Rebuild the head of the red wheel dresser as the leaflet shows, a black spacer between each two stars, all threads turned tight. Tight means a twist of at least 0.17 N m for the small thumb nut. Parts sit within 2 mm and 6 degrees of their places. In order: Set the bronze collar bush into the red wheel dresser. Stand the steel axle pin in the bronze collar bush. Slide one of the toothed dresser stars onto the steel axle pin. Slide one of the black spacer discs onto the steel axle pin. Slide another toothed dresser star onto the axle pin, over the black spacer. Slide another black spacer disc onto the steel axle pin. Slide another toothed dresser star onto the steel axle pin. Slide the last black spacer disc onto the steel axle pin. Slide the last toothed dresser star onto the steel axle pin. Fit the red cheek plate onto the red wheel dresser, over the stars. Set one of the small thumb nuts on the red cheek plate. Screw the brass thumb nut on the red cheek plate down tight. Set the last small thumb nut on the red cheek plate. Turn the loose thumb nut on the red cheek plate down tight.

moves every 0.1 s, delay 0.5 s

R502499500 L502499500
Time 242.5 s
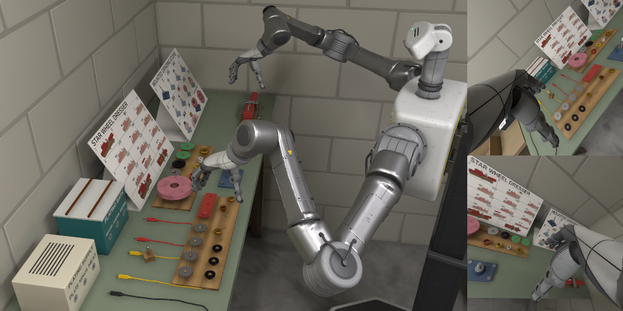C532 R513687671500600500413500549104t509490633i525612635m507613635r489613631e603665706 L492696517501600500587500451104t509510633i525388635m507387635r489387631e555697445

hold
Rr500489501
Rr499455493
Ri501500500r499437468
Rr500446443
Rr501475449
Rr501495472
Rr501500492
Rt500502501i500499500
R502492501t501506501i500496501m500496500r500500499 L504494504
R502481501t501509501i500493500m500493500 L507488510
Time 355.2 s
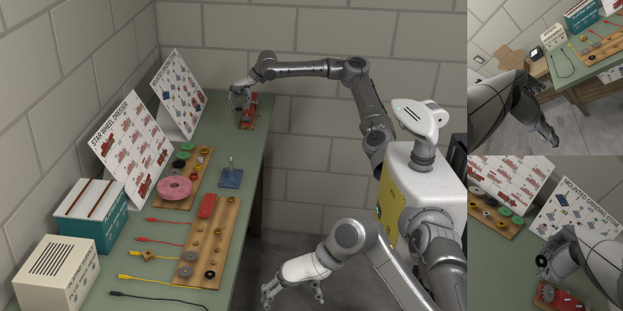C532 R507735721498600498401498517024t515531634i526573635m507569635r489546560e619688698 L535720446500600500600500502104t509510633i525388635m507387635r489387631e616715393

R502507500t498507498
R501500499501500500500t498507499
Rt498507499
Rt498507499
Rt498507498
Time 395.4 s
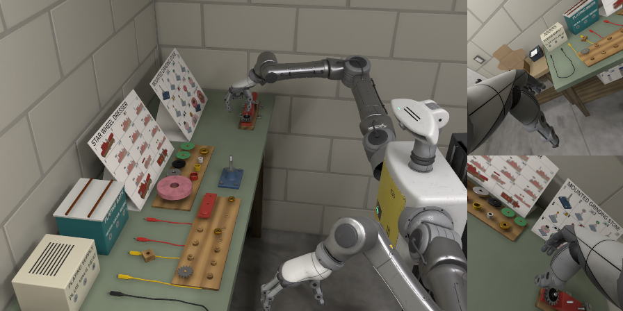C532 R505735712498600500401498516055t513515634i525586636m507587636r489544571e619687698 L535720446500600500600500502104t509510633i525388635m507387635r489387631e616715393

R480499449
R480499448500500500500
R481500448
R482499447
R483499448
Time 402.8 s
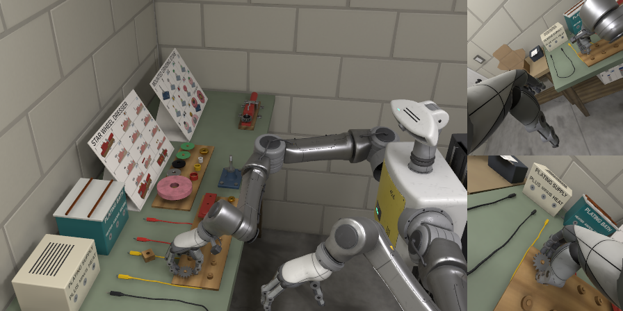C532 R465764512497600500401497516040t514522634i526579636m507578635r489544566e530712591 L535721446500600501600500502104t509510633i525388635m507387635r489387631e616715394

R505461518t501512498
R505457526t501512498m499495499r500501499e500475521
R506457532t501512498e501475527
R505464541t501512498e502480535
R505475549t501512498m500495499e503487542
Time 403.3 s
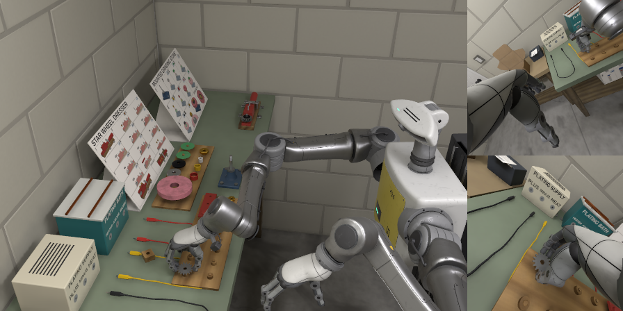C532 R465760513497600500401497516040t514522634i526579636m507578635r489545561e530710591 L535721446500600501600500502104t509510633i525388635m507387635r489387631e616715394

R503485555t501512498e504495546
R503492556t501512498e507498548
R503497557500500498500t501512498e509500547
R503499557t501512498e511501545
R502499557t501512498
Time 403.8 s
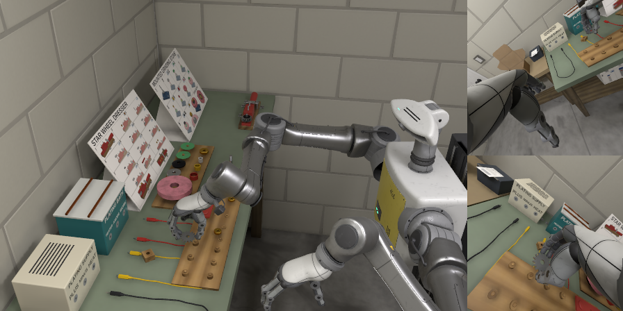C532 R467739527496600500401496516040t514522634i526579636m506578635r489546560e530698606 L535721446500600501600500502104t509510633i525388635m507387635r489387631e616715393

R502499557t501512498
R503499557t500512498
R503500557t500512498e520500539
R504499556500501499500t500512498
R505499556t500512498
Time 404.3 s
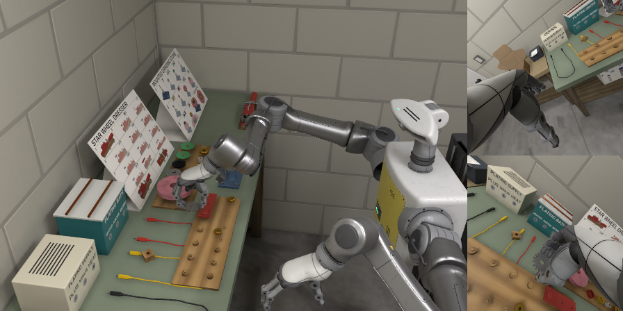C532 R468735556497600500401497516040t514522634i526579636m507578635r489546560e534697633 L535721446500600501600500502104t509510633i525388635m507387635r489387631e616715393

R506499555500500499500t500512498
R507499556t500512498
R508499556500500499500t500512498e529497531
R509499556t500512498
R510499555500500499500t500512498
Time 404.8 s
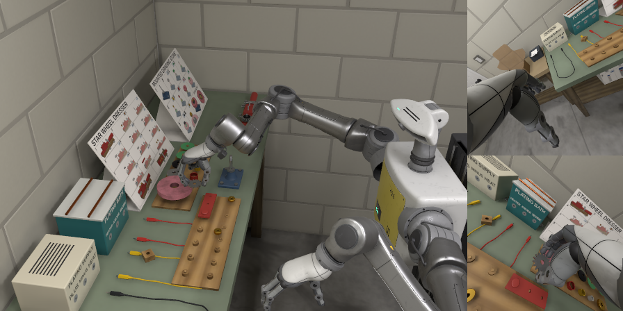C532 R469735586498600500401498516040t514522634i526579636m507578635r489546560e545698657 L535721446500600501600500502104t509510633i525388635m507387635r489387631e616715393

R512499555t500512498
R513499555t500512498
R513499553t500512498
R514499553t500512498e532495518
R516499554t500512498e534494517
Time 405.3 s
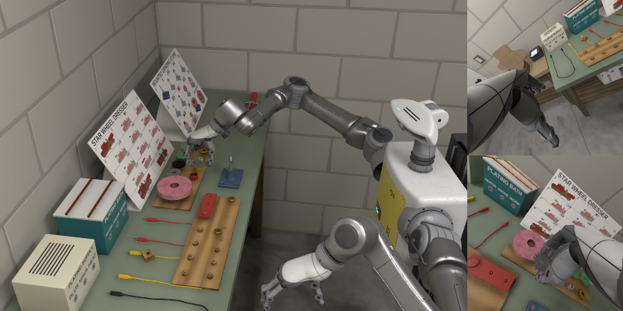C532 R472735616499600500401499516040t514522634i526579636m507578635r489546560e560697675 L535721446500600501600500502104t509510633i525388635m507387635r489387631e616715393

R517499554t500512498e534494515
R518499553t500512498
R519499552t500512498
R519499552t500512498
R520499551t500512498
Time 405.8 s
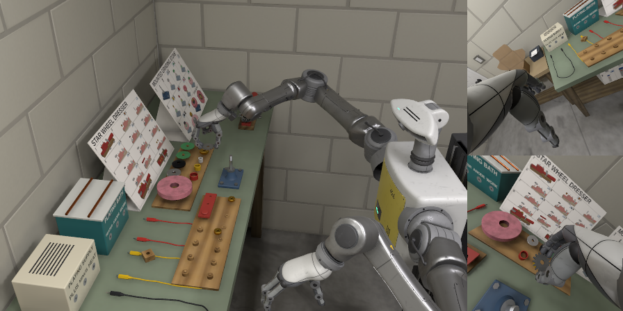C532 R478735645500600500401500516040t514522634i526579636m507578635r489546560e579696689 L535720446500600501600500502104t509510633i525388635m507387635r489387631e616715393

R521499551t500512498
R521498551t500512498
R522499551t500512498
R522499551t500512498
R522499551500501501500t500512498
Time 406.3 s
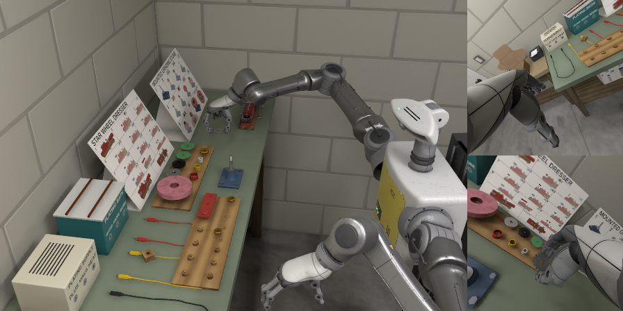C532 R486735673500600500401500516040t514522634i526579636m507578635r489546560e597693696 L535720446500600501600500502104t509510633i525388635m507387635r489387631e616715393

R521498550t500512498
R522498550500500500500t500512498
R522499550t500512497
R522500550t500512497
R520503547t499512498
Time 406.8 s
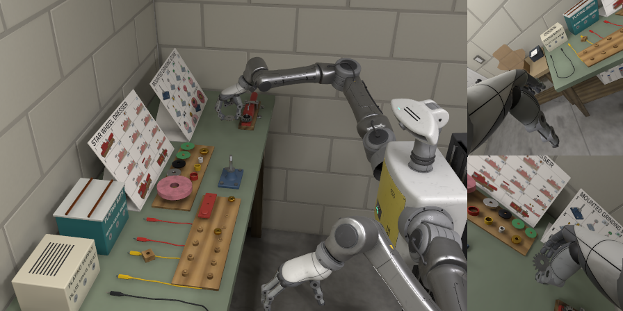C532 R497735701500600500401500516040t514522634i526579636m507578635r489546560e611690698 L535720446500600500600500502104t509510633i525388635m507387635r489387631e616715393

R518508541t499512498
R512514526t499512498m501496499
R506517511t499512498
R502511502t499512498
Rt499512498
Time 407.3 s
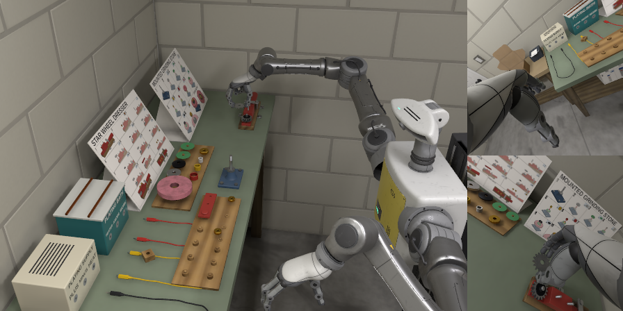C532 R508735729499600499401499516040t514522634i526579636m507578635r489546560e616689698 L535720446500600500600500502104t509510633i525388635m507387635r489387631e616715393

Rt499512498
Rt499512498
Rt499512498
Rt499512498
R501499498t499512498
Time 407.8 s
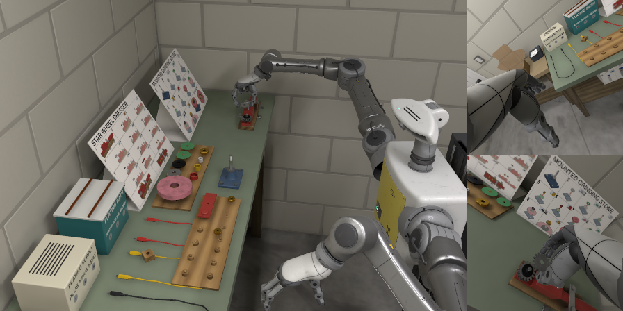C532 R513742741499600499401499516040t514522634i526579636m508578635r489546560e615690699 L535720446500600500600500502104t509510633i525388635m507387635r489387631e616715393

R501498497t500512498
R501498498t500512498
Rt500512498
Rt500512498
Rt500512498
R503502497t500512498
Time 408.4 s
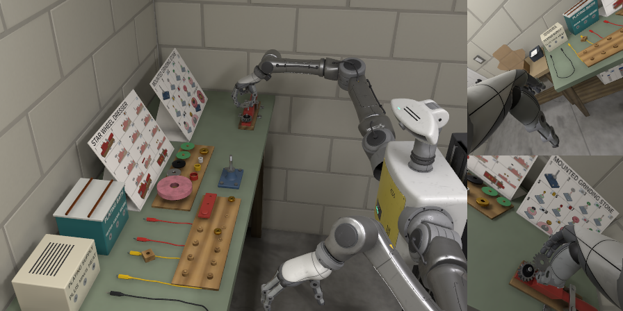C532 R513743741499600499401500516040t514522634i526579636m508578635r489546560e616690699 L535720446500600500600500502104t509510633i525388635m507387635r489387631e616715393

R506509494t500512498
R507514494t500512498
R506516495499500501500t500512498
R504514497t500512498
R502509499t500512498
R501505499t500512498
R501503499t500512498
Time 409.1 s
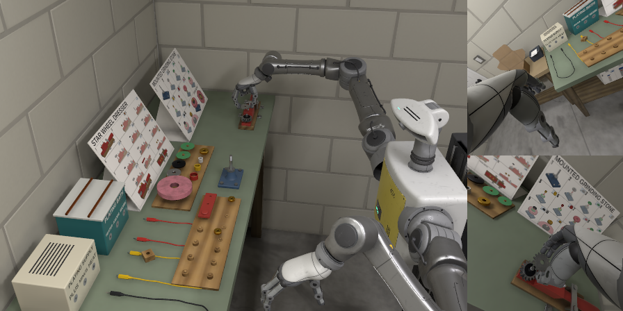C532 R514744740500600500401500516040t514522634i526579636m508578635r489546560e617689699 L535720446500600500600500502104t509510633i525388635m507387635r489387631e616715393

R501502499t500512498
Rt500512498
Rt500512498
Rt500512498
Rt500512498
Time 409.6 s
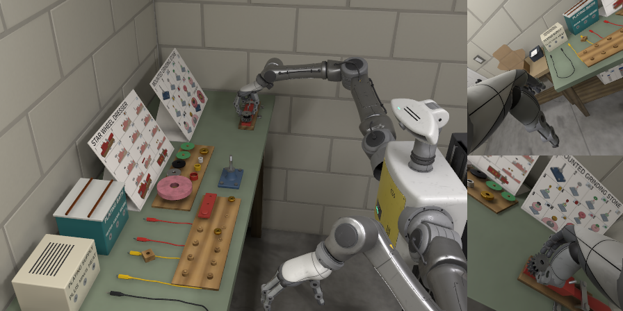C532 R515751739499600499401499516040t514522634i526579636m508578635r489546560e619689699 L535720446500600500600500502104t509510633i525388635m507387635r489387631e616715393

R501500499t500512498
R501502499t500512498
R501503499t500512498
Rt500512498
Rt500512498m499496499
Rt500512498
Rt500512498
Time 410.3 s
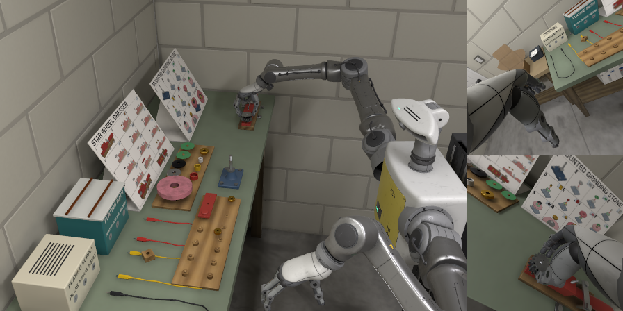C532 R515753739499600499401499516040t514522634i526579636m508578635r489546560e618690699 L535720446500600500600500502104t509510633i525388635m507387635r489387631e616715393

R502498499t500512498
Rt500512498
R502499499t500506499i499496499m500498499
Rt500499500i500499500m500499500
Ri500501500m500501500
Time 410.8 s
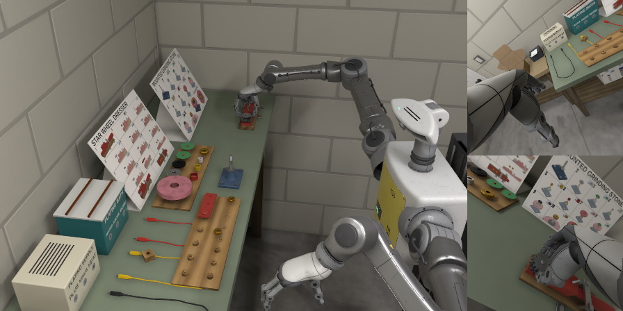C532 R515753739499600499401499516040t514522634i526579636m507578635r489546560e618690699 L535720446500600500600500502104t509510633i525388635m507387635r489387631e616715393

hold
Rt500500499i500502500m500502500
Rt500499500
Rt499495500i500505500m500505500r500500501
Ri500505500m500506500r500498505
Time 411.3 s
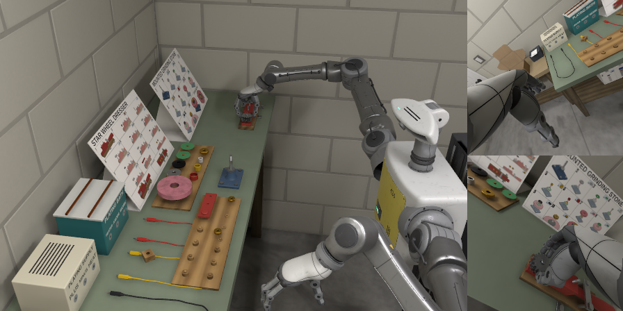C532 R515753738499600499401499516043t514520634i526579636m507579636r489546560e619690699 L535720446500600500600500502104t509510633i525388635m507387635r489387631e616715393

Rt500497500r500497507
Rm500502500r500497507
Rr500499506
Rr500500504
hold
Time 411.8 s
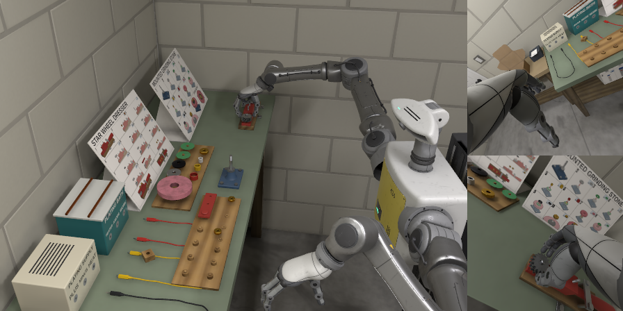C532 R515753738499600499401499516049t513518634i526583636m507583636r489546560e619690699 L535720446500600500600500502104t509510633i525388635m507387635r489387631e616715393

Rr500500501
Rr500500501
R501493499
R501483499
R500471496t500501501i500499500m500499500
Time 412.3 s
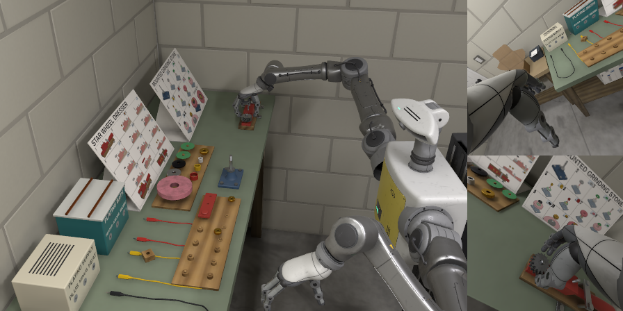C532 R515753738499600499401499516054t513516634i526586636m507586636r489543570e619690699 L535720446500600500600500502104t509510633i525388635m507387635r489387631e616715393

R499461491t500501501
R494463479t500501500
R486474465
R480485455
R478493451
R478498451500500499500
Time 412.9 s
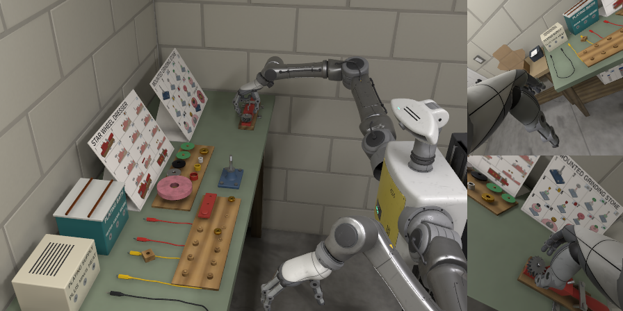C532 R515747738499600499401499516054t513516634i526586636m507586636r489543571e620689698 L535720446500600500600500502104t509510633i525388635m507387635r489387631e616715393

R478499451
R478499451500499500500e481503499
R478499451e479504499
R478498450
R480501451500500500500
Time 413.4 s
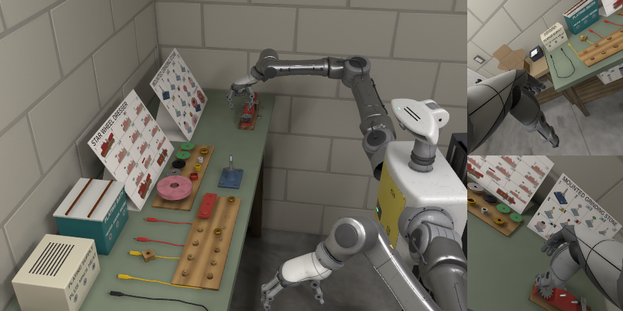C532 R507735719499600499401499516052t513517634i526585636m507585636r489543571e619688698 L535720446500600500600500502104t509510633i525388635m507387635r489387631e616715393

R481499450
R483499449500500500500
R484499449
R485499449e469506492
R487499448e468504490
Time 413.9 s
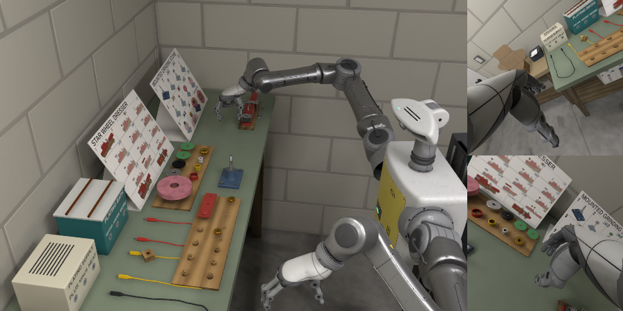C532 R495735693500600499401500516052t513517634i526585636m507585636r489543571e609690698 L535720446500600500600500502104t509510633i525388635m507387635r489387631e616715393

R488498448e466505488
R490499448e467504487
R491500447e466505485
R493499447
R494499447
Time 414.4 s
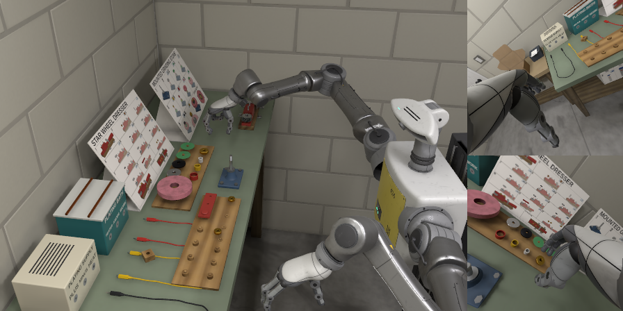C532 R486735666500600500401500516052t513517634i526585636m507585636r489543571e594694695 L535721446500600500600500502104t509510633i525388635m507387635r489387631e616715393

R495499447
R496500447
R497500447
R496499447e466501471
R496502448e467499468
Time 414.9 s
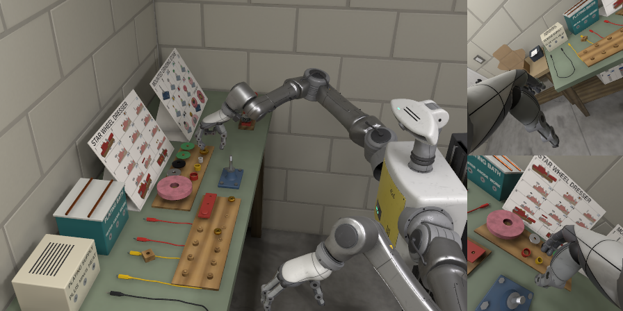C532 R480735637500600500401500516052t513517634i526585636m507585636r489543571e577696688 L535721446500600500600500502104t509510633i525388635m507387635r489387631e616715393

R497508450
R498518459
R498529471
R499533484
R501528494
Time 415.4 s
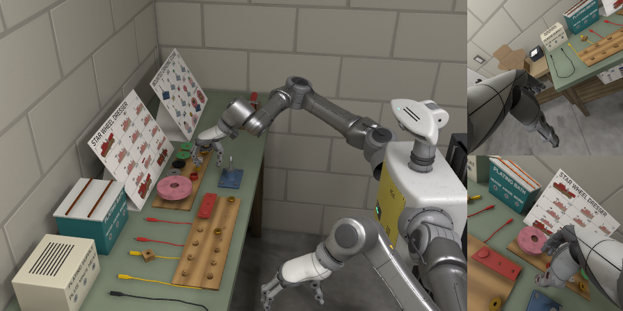C532 R478735608500600500401500516052t513517634i526585636m507585636r489543571e559698674 L535721446500600500600500502104t509510633i525388635m507387635r489387631e616715393

R502517499
R501507501
hold
R501499501
hold
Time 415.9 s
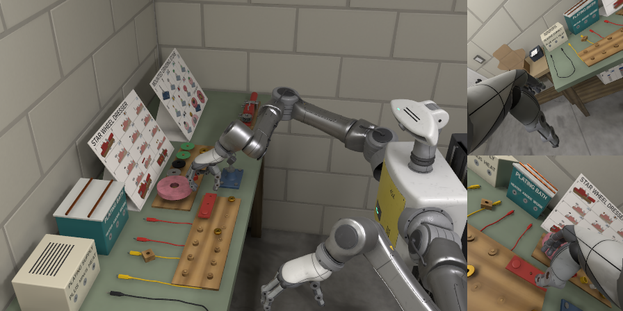C532 R476747589500600500401500516052t513517634i526585636m507585636r489543571e547704663 L535721446500600500600500502104t509510633i525388635m507387635r489387631e616715393

hold
hold
R502499503
hold
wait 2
R503508502
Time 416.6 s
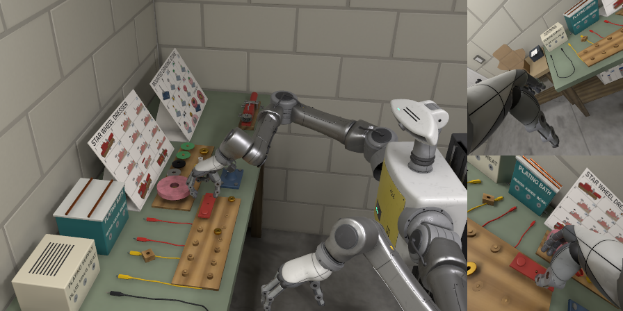C532 R476751588500600500401500516052t513517634i526585636m507585636r489543571e547707663 L535721446500600501600500502104t509510633i525388635m507387635r489387631e616715393

R505516502
R505522503e500508500
R504522502e500508500
R502517501500500500500e499512500
R502513501e499510500
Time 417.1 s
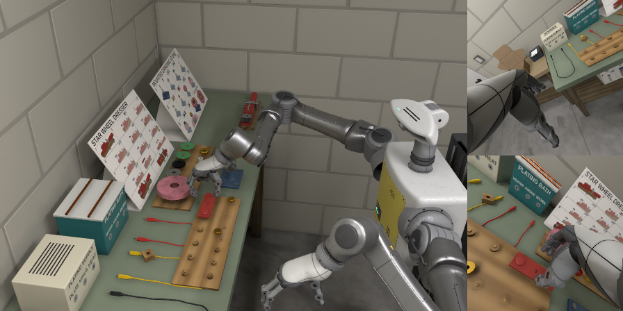C532 R476752589500600500401500516052t513517634i526585636m507585636r489543571e547707663 L535721446500600501600500502104t509510633i525388635m507387635r489387631e616715393

R501506501
hold
hold
R501499501t501503500i500496500m500496500
Rt501505500i500494500m500494500
